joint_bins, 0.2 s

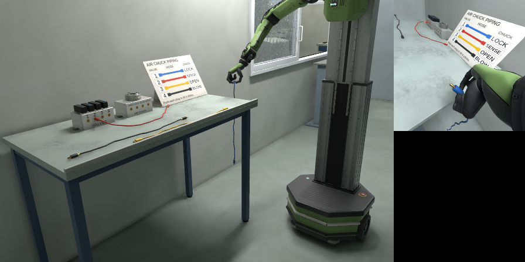R joints -46 64 85 -16 114, 279 -557 947, 21 19 -96, 62 -79 -2, 2, tips 18 35 106, 19 59 108, 6 45 63, -11 43 55. Torso joints 932. Base. Camera 1927 708 1343, -67 -67 -32, -69 72 -4

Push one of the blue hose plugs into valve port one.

135 131 143 98 148 0 128 129 128 128 127 127 128 128 128 128 128 128 128 128 128 128
